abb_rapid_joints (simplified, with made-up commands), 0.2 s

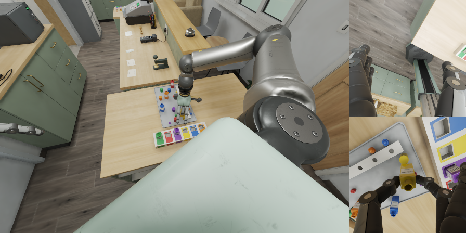R joints 97 66 -118 115 -69 -4 2, 422 -355 973, -2 2 -100, -70 71 3, 22, tips 0 -21 144, 23 93 137, 0 19 146, -23 92 138. L joints 144 41 -132 110 -75 35 -121, 490 268 1254, 0 0 -100, 0 -100 0, 126, tips 0 76 145, 23 -74 147, 0 -74 147, -23 -74 147. Torso joints 865. Base. Head -38 57. Camera 110 -44 1579, 43 -33 -84, -62 -79 0
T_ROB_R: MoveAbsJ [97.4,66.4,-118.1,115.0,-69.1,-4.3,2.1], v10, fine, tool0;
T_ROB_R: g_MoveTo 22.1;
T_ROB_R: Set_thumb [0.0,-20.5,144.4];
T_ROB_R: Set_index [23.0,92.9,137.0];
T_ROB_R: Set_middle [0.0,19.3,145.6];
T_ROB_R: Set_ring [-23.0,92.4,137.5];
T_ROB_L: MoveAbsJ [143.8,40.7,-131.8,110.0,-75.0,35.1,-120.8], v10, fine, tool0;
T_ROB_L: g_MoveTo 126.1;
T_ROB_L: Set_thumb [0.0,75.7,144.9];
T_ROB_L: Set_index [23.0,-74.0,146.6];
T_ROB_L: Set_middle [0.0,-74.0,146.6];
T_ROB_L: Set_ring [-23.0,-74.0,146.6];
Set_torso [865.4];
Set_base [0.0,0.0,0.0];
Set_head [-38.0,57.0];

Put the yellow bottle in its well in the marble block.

T_ROB_R: MoveAbsJ [99.2,68.1,-119.8,125.5,-70.5,-6.9,-0.7], v300, fine, tool0;
T_ROB_R: g_MoveTo 7.2;
T_ROB_R: Set_thumb [0.0,-4.9,138.5];
T_ROB_R: Set_index [23.0,85.9,141.0];
T_ROB_R: Set_middle [0.0,-3.1,136.3];
T_ROB_R: Set_ring [-23.0,86.4,141.5];
T_ROB_L: MoveAbsJ [143.9,40.5,-131.8,109.6,-75.2,35.4,-121.1], v10, fine, tool0;
Set_torso [862.4];
Set_base [0.0,0.1,0.0];
